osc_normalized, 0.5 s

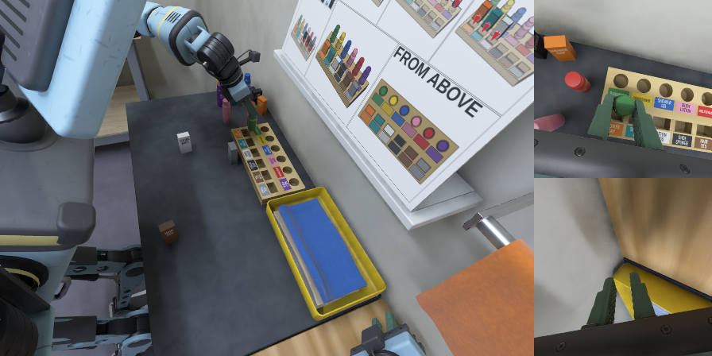R 656 -385 865, 62 49 -61, -71 0 -71, 20. L 593 252 925, 49 -1 -87, 0 -100 1, 25. Base. Camera 348 -407 1440, 29 58 -77, 93 -35 9

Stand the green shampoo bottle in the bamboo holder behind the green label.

[0.000, 0.000, 0.000, 0.000, 0.000, 0.000, 0.64, 0.069, 0.001, -0.003, 0.000, 0.000, 0.000, 0.63, 0.000, 0.000, 0.000]
